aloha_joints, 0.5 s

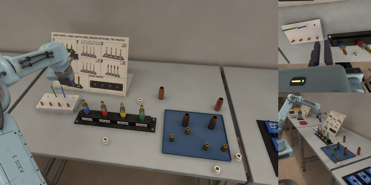R joints -44 44 -46 82 18 61 156, 661 177 163, 27 0 -96, 0 -100 0, 12. Torso joints 506. Base. Camera 48 -173 717, 71 6 -70, 6 -100 -3
[-0.768, 0.770, -0.799, 1.427, 0.313, 1.065, 2.730, 0.17, 0.506, 0.000, 0.000, 0.000]

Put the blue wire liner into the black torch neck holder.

[-0.784, 0.924, -0.780, 1.174, 0.309, 1.170, 2.825, 0.17, 0.506, 0.000, 0.000, 0.000]
